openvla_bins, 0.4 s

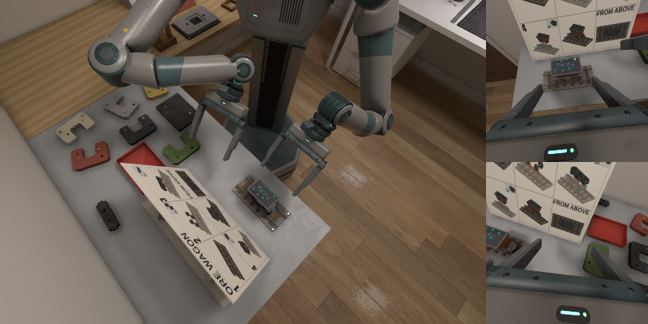R -108 -53 803, -40 82 41, -82 -52 23, 128. L 117 47 783, -50 74 46, -69 -66 30, 125. Base. Camera 832, 3 -44 -90

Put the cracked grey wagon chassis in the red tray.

128 128 128 128 128 128 255 99 160 132 128 129 130 223 128 128 128
